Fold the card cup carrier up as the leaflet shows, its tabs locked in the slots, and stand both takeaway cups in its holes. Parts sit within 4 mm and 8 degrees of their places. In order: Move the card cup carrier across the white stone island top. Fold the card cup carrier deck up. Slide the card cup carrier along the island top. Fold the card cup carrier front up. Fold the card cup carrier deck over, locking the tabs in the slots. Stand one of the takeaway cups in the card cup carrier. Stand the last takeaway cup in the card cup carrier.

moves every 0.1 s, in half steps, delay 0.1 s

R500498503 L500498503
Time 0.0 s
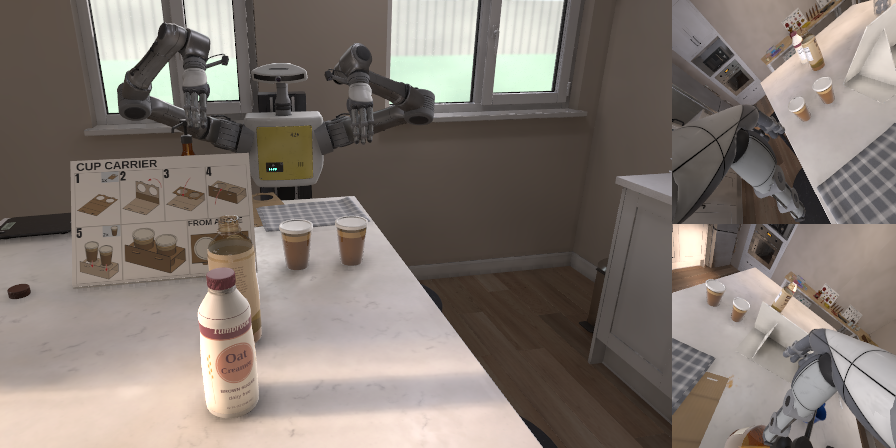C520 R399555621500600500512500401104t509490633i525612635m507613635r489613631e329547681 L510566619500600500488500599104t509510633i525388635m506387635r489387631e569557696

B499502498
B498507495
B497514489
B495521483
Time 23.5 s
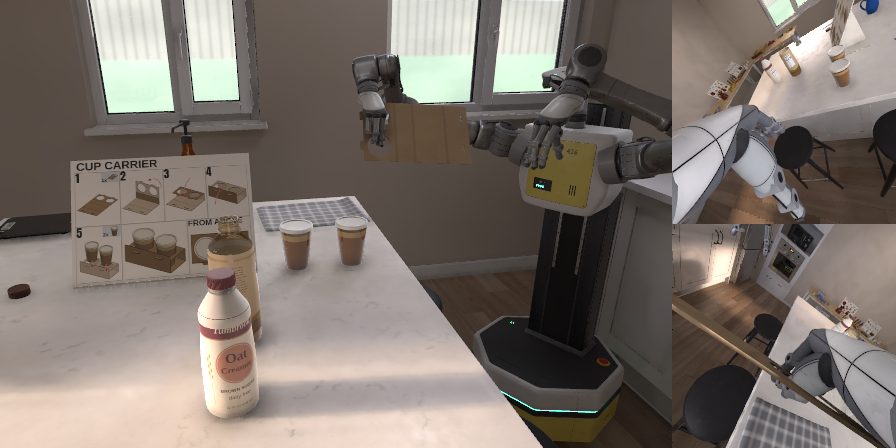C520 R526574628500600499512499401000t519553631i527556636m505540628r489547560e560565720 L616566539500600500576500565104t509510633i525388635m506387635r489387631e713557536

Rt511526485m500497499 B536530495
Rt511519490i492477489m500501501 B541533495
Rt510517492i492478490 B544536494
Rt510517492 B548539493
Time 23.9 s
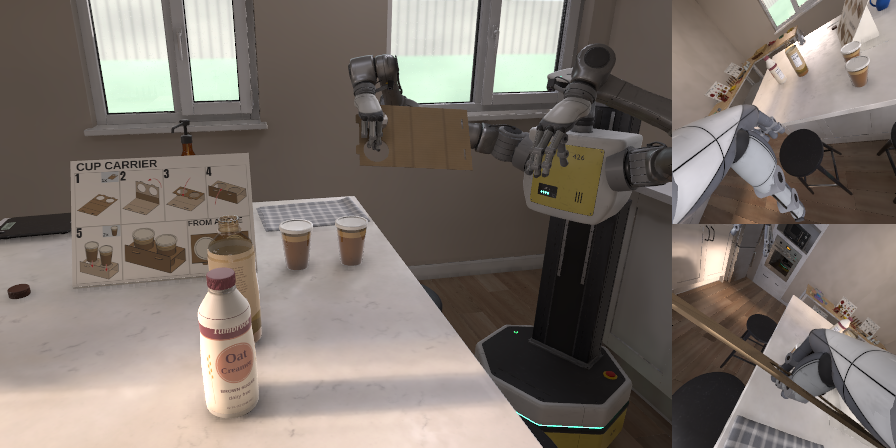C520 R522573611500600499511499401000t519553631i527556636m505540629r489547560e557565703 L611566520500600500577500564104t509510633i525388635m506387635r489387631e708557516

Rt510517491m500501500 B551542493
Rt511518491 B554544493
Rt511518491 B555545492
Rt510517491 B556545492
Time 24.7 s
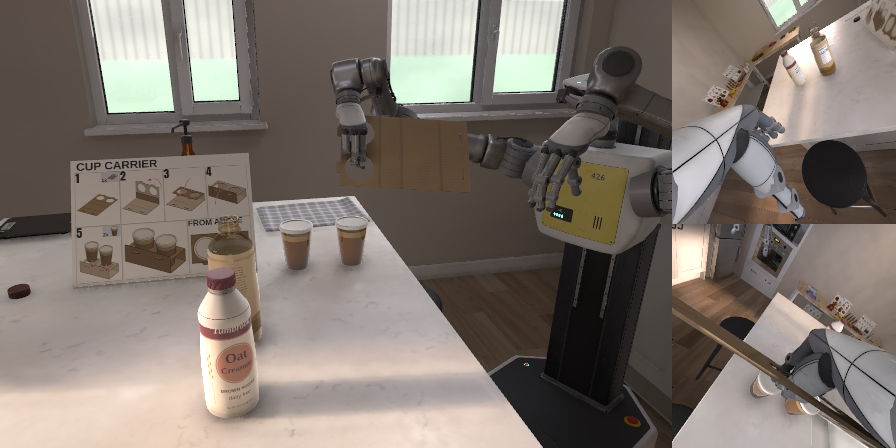C520 R508574561500600500506500400000t519552631i528556636m505541629r489547560e547565652 L592566466500600500580500561104t509510633i525388635m506387635r489387631e689557459

Rt510517492 B551542493
Rt510518491 B548540493
Rt510518491 B545537494
Rt510518491 B541533495
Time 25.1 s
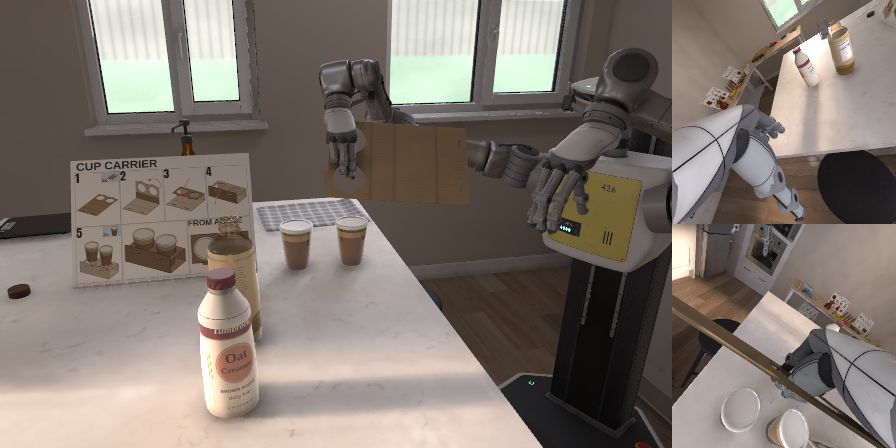C520 R500573537500600500504500400000t519552631i528556636m505541629r489547560e541565628 L583567441500600500581500559104t509510633i525388635m506387635r489387631e680556431

Rt510518491 B537530495
Rt510518491 B532526496
Rt510518491 B527522496
Rt510518491 B520517497
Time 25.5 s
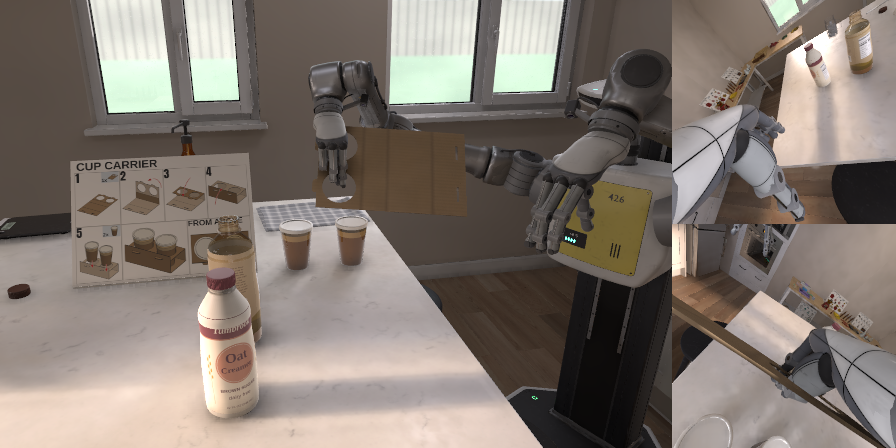C520 R495573521500600500503500400000t519552631i528556636m505541629r489547560e537565610 L576567424500600500582500558104t509510633i525388635m506387635r489387631e672556411

Rt510518491 B515513498
Rt510518491 B509508499
Rt510518491
Rt510518491
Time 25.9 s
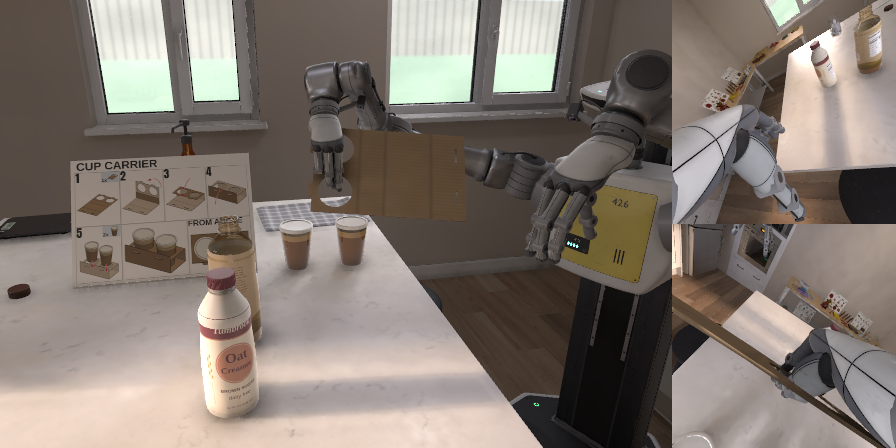C520 R493573515500600500502500400000t519552631i528556636m505541629r489547560e535565602 L574566417500600500582500557104t509510633i525388635m506387635r489387631e669556403

Rt510518491
Rt510518491
Rt510518491
Rt510518491
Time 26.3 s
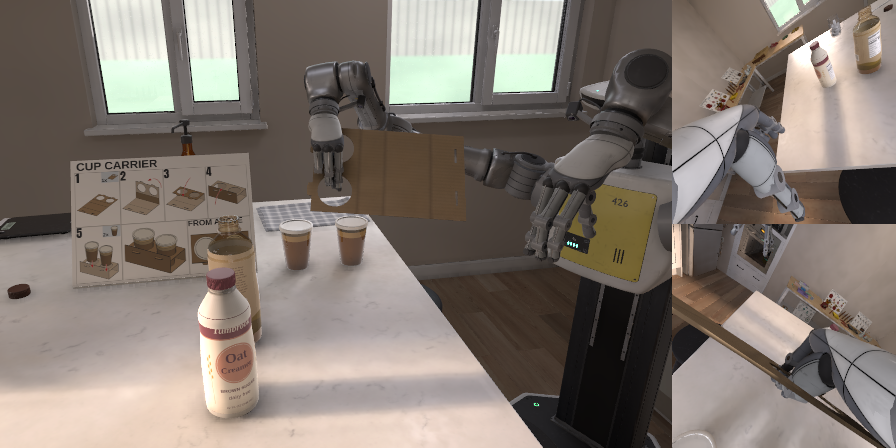C520 R493573515500600499502499400000t519552631i528556636m505541629r489547560e535565602 L573566418500600500582500557104t509510633i525388635m506387635r489387631e669556403

Rt510518491
Rt510518491
Rt510518491
Rt510518491
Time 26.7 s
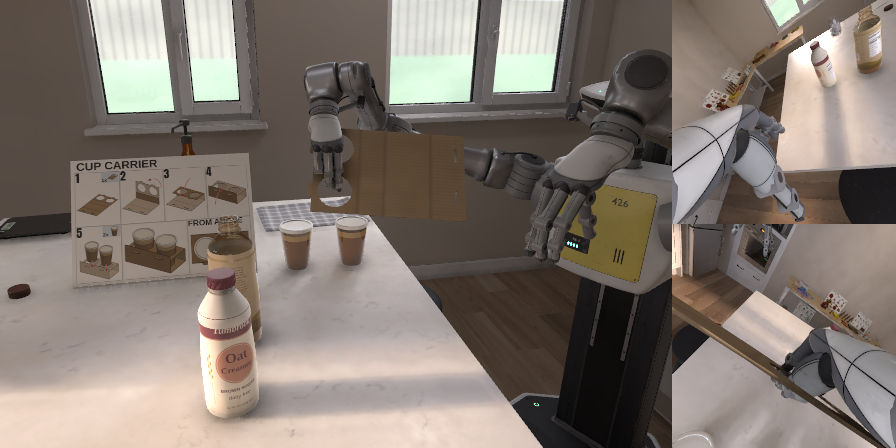C520 R493573515500600500502500400000t519552631i528556636m505541629r489547560e535565602 L573566418500600500582500557104t509510633i525388635m506387635r489387631e669557403

Rt510518491
R499502496t510518491
R493508488500498500500t510518491
R480520475500494500500t510518491
R468532459500492500500t510518491
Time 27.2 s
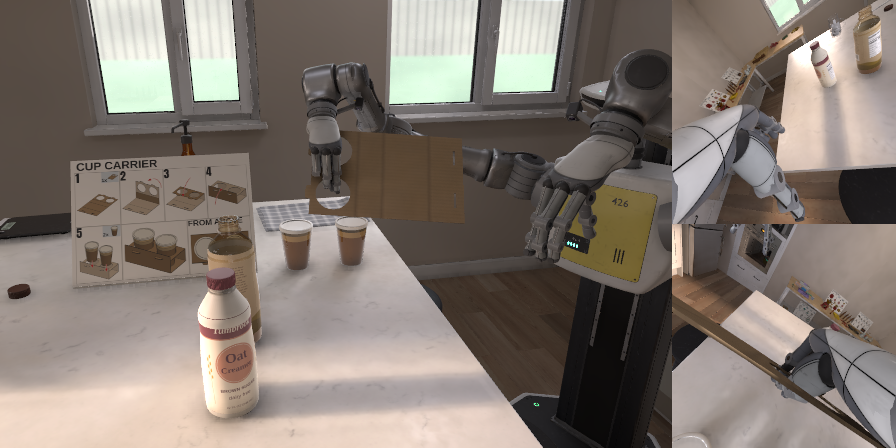C520 R491575514500600500504500400000t519552631i528556636m505541629r489547560e534565601 L574566418500600500582500557104t509510633i525388635m506387635r489387631e669557403

R460540448500492500500t511519490i492477489m500499500
R456542443501490502500t511522488i491475488m500498499
R456542443500490503500t511525485i491474486m500497498
R456542443500490503500t512527484i491473486
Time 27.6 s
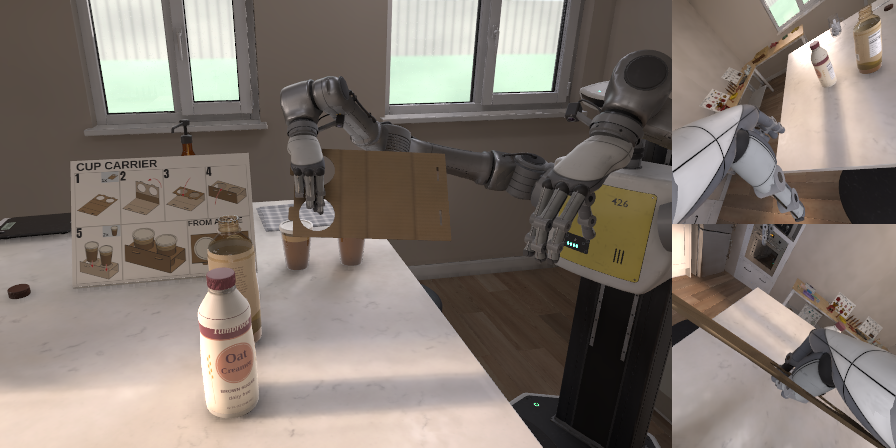C520 R482584503501600500511500401000t519552631i527556636m505540628r489547560e533568586 L573566417500600500582500557104t509510633i525388635m506387635r489387631e669557403

R461538449500492503500t512526484
R468532459500492503500t511525485i490472486
R474516470499496506500t511525485i490471485
R492512483501498504500t511525485e547466380
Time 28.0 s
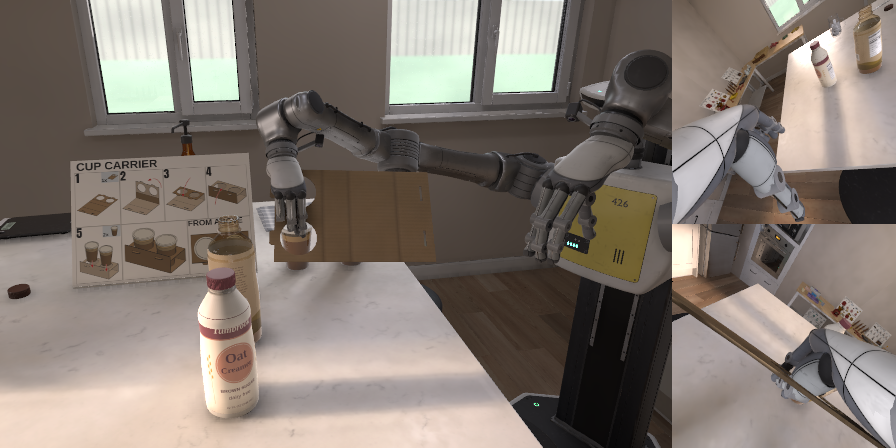C520 R473592492501600499517499401000t519554630i528556636m505540628r489547560e535567564 L573566417500600500582500557104t509510633i525388635m506387635r489387631e669556403

R506508495t512525485e533480421
R511508501503498500500t512525485e514498472
Rt512525485e500504497
Rt512525485
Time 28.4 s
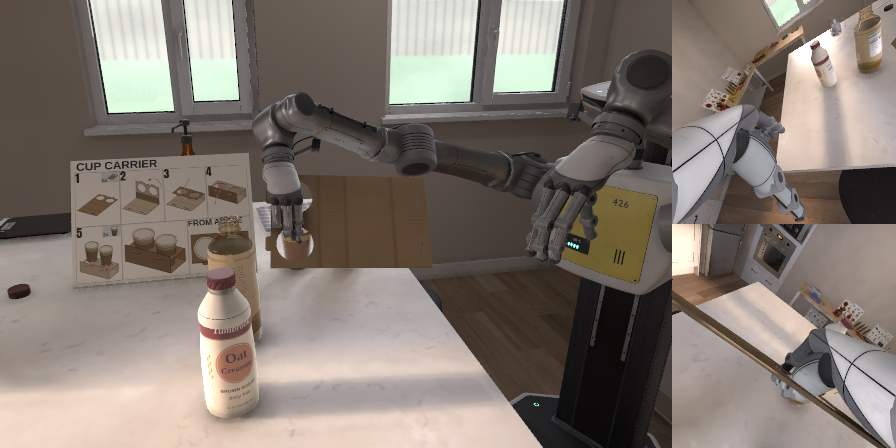C520 R472593490501600500518500402000t519553631i528556636m505539628r489547560e542562548 L574566417500600500582500557104t509510633i525388635m506387635r489387631e669557403

Rt512525485
Rt512525485
Rt512525485
Rt512526485
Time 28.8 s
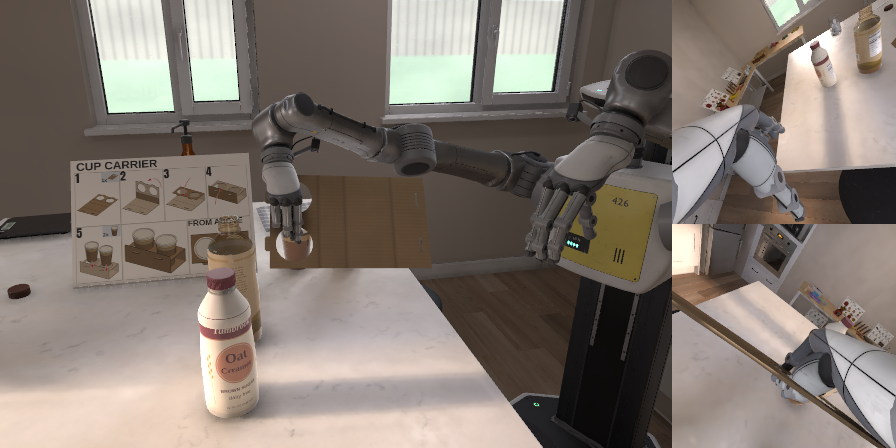C520 R472593491500600500518500402000t519553631i528556636m505539628r489547560e542562548 L574566417500600500582500557104t509510633i525388635m506387635r489387631e669556402

Rt513526485m500499500e497504510
Rt513526485e493504518
Rt513526484
R509500505t513526484m500498498
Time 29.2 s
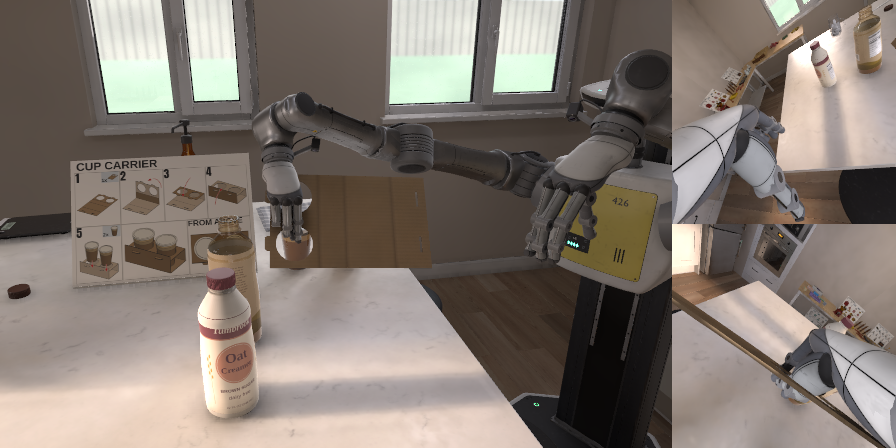C520 R472593491500600501518501402000t519554631i528556636m505540629r489547560e541562550 L574566417500600500582500557104t509510633i525388635m506387635r489387631e669556402

Rt513526484
Rt513526484
Rt513526484m500499499
Rt513526485
Rt513526485m500499500
R508502504t513526485
R506510505t513526484e491514525
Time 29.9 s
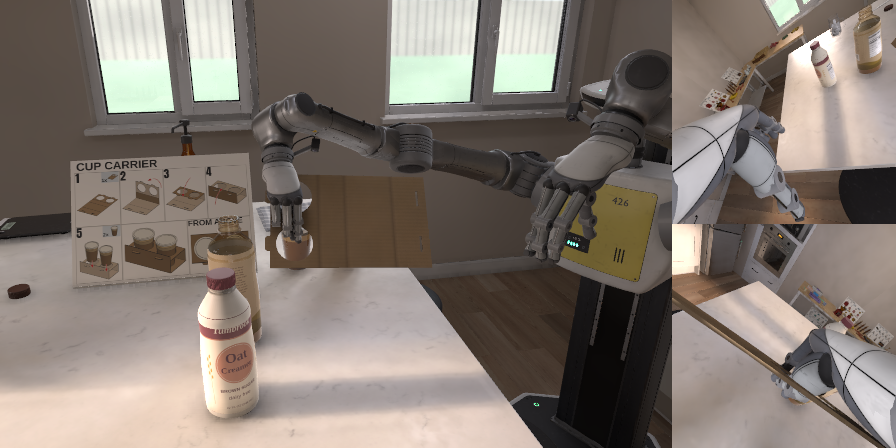C520 R472593491500600500518500402000t519554631i528556636m505540628r489547560e541562550 L573566417500600500582500557104t509510633i525388635m506387635r489387631e669556402

R505526506500502500500t513526484e477530543
R501544512t513526484m500498499
R499556511t513525484
R497558510498502501500t513525484
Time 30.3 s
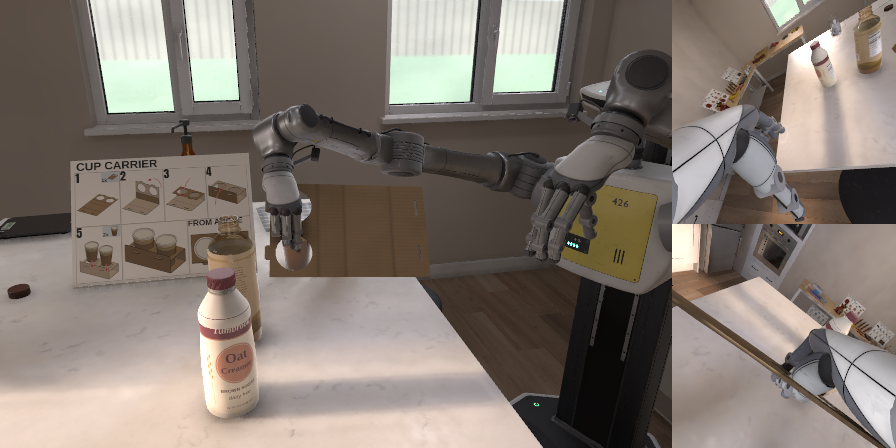C520 R471600491500600501517501402000t519554631i528556636m505540629r489547560e537567558 L573566417500600500582500557104t509510633i525388635m506387635r489387631e669557403

R498558507t513525484
R500550503t513525485
R502542499t513525485
R505536496t513525485
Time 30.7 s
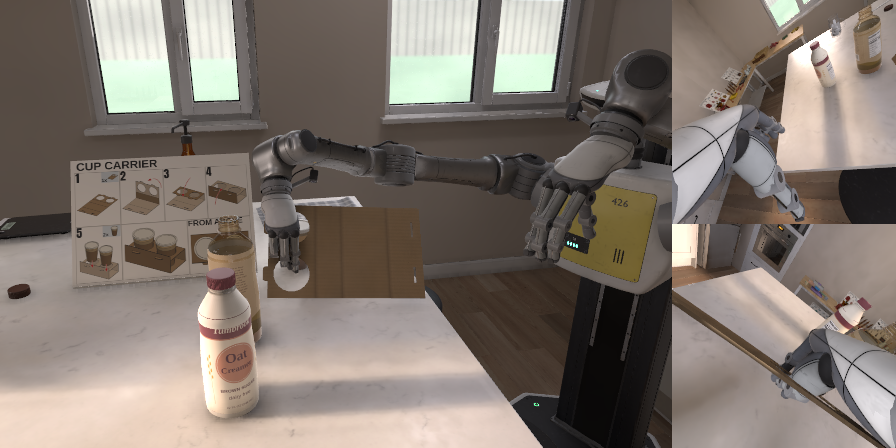C520 R470612492500600500517500401000t519554631i528556636m505540629r489547560e533575564 L573566418500600500582500557104t509510633i525388635m506387635r489387631e669556403

R505532496t508516492i493482492m500499499
R506528498t502503499i499497499m500499500
R506526501t500499500i499501500m500501500
R505522504i497503501
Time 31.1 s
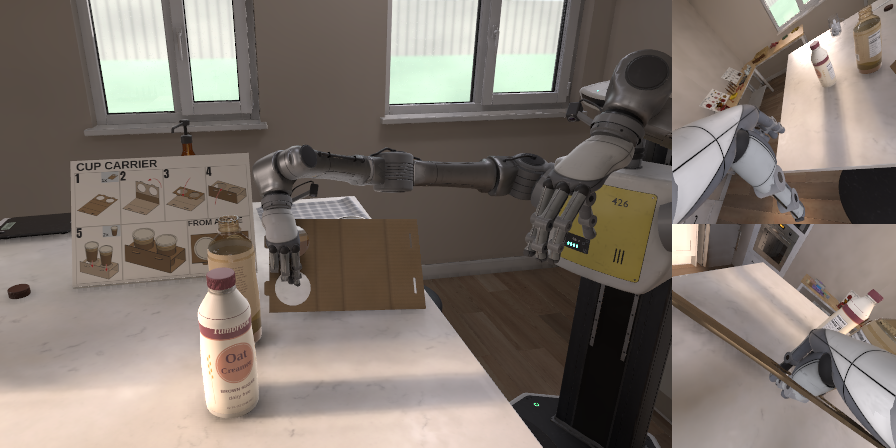C520 R470619491500600500517500401000t519553631i530556636m505540629r489547560e533580565 L573566417500600500582500557104t509510633i525388635m506387635r489387631e669556403

R503520508t500499500m500502500
R503518513t500499500i499500500
R501516517t499495500i500503500m500505501
R502516519t498488502i499508499m500515504r500498504
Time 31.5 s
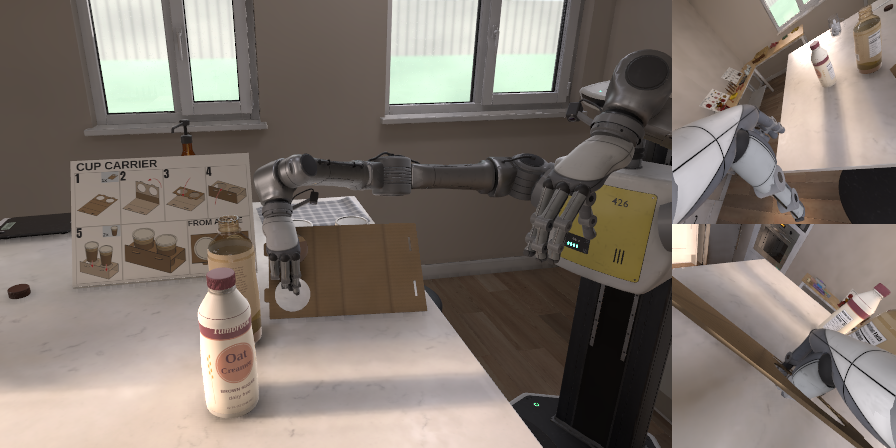C520 R470623493500600500517500401000t519552631i528559637m505541628r489547560e532583568 L573566417500600500582500557104t509510633i525388635m506387635r489387631e669556403

R500516520t497480503i498512499m500517505r500499505
R502514519t496478503i498511497m501520505r500499506
R502514519t497480502i499510498m501519504r500499506
R503512518t498486501i499509500m501520503r500499505e499502508
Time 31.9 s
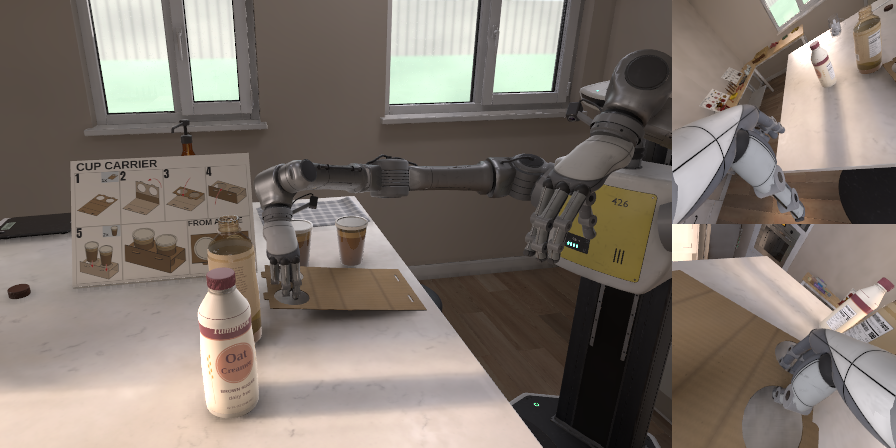C520 R469627496500600500517500401017t516532633i526570635m506560633r489545566e531586572 L573566417500600500582500557104t509510633i525388635m506387635r489387631e669556403

R502508516t498488501i500510501m501518502r500498504
R503504510t498488500i500511500m500516501
R502502506t499493500i500507500
Rm500505500r500500501
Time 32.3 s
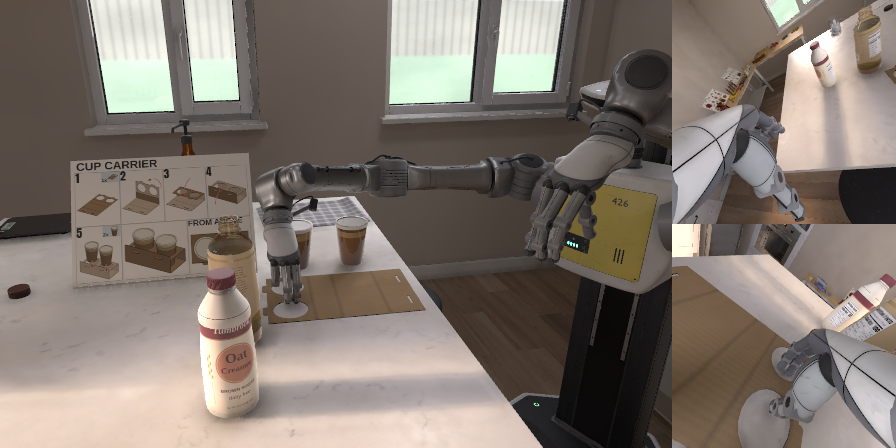C520 R469629499499600500517500401049t513517634i526582635m507582635r489543571e531586576 L573566418500600500582500557104t509510633i525388635m506387635r489387631e669556403

Rt500501500
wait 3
R504498502
R504494502
R507486502
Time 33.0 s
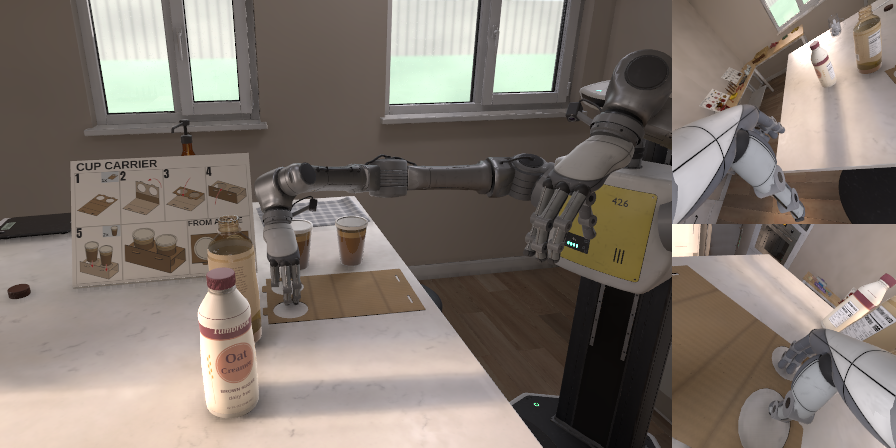C520 R469629499500600500517500401052t513517634i526584636m507585635r489543571e531586576 L573566418500600500582500557104t509510633i525388635m506387635r489387631e669556403

R507472502
R510456503
R511448501
R508458501
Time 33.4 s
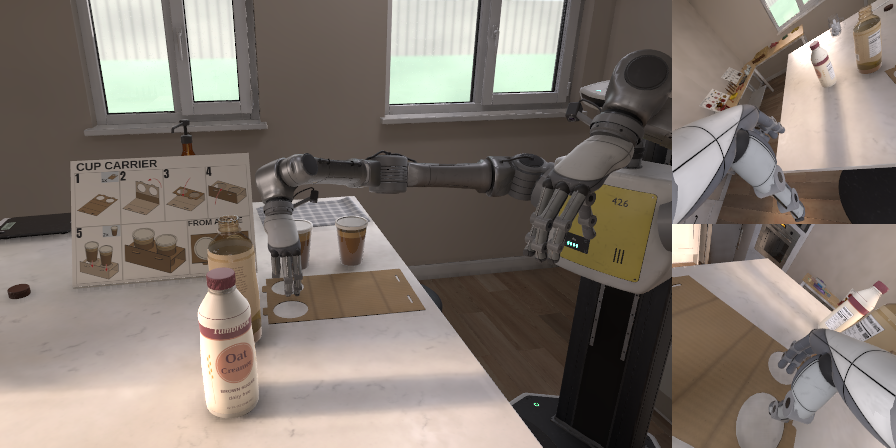C520 R470623499499600500516500401052t513517634i526584636m507585635r489543571e531584577 L573566418500600500582500557104t509510633i525388635m506387635r489387631e669556403

R507474502
R506486501
hold
hold
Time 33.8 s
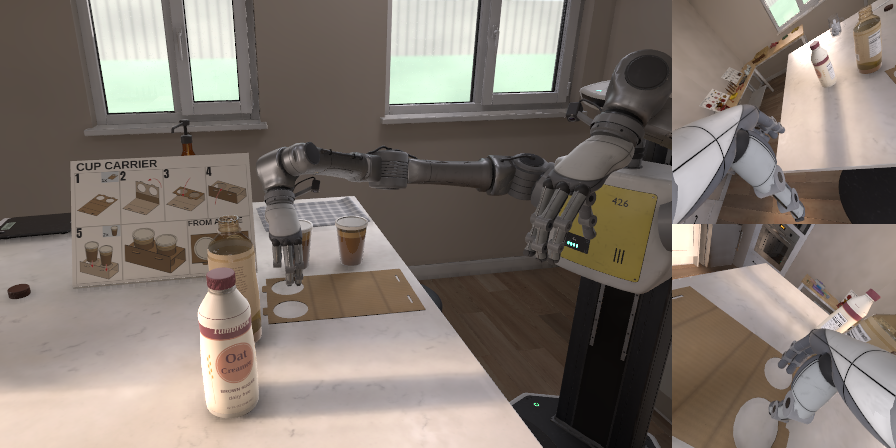C520 R470618499500600500517500401052t513517634i526584636m507585635r489543571e531581577 L573566417500600500582500557104t509510633i525388635m506387635r489387631e669556403

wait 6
Li498500500m499513500r500505501
Li495500500m498542489r499529498
Li493500500m499560463r499563474
R504498502 Li494500500m501550448r501563447
Li496500500m502524457r504536447
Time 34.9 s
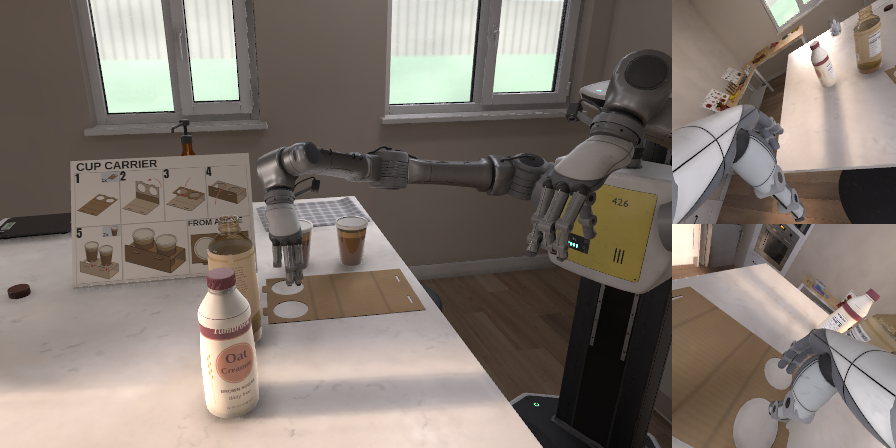C520 R470618499500600500517500401052t513517634i526584636m507585635r489543571e531581577 L573566418500600500582500557086t509510633i520388635m505429624r485419628e669556403

Lm501506479r503510467
Lm501501494
Lr500500494
Ri500501500 Lm500500499
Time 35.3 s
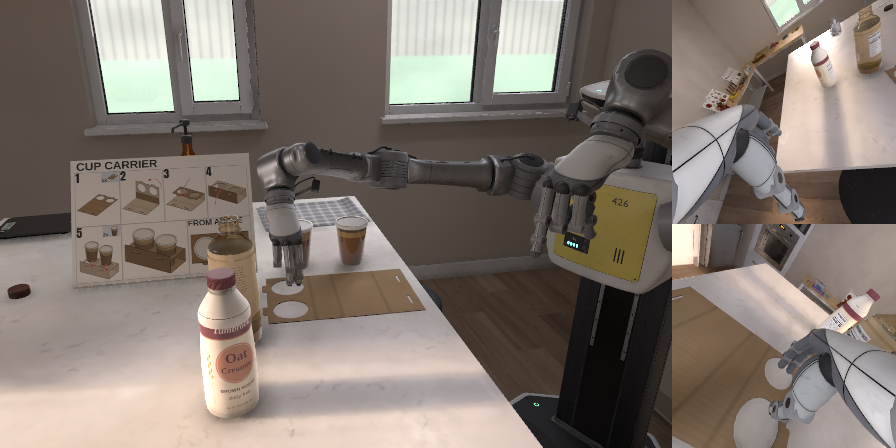C520 R470618499500600500517500401052t513517634i526584636m507585635r489543571e531581577 L573566418500600500582500557073t509510633i516389635m507453581r490457575e669556403

Rt499495501i498507501m499491496
Rt498486501i496516501m499473481
Rt496478500i494523500m499464459
Rt497479498i494519498m500473453
